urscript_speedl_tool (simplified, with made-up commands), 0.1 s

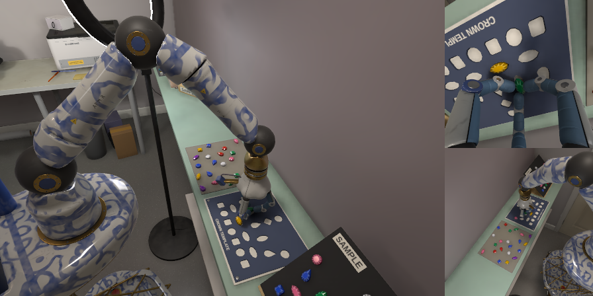R 90 611 501, -1 100 -1, 55 1 83, 16, tips 0 -16 132, 14 8 133, -13 7 132. Base. Camera 1467, 1 60 80, 100 -1 0

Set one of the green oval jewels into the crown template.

speedl(in_tool([-0.003, -0.002, 0.026, 0.00, 0.00, 0.00]), a=5)
rq_move(254)
set_thumb([0.000, 0.000, 0.000])
set_index([0.000, 0.000, 0.000])
set_middle([0.000, 0.000, 0.000])
set_base([0.000, 0.000, 0.00])
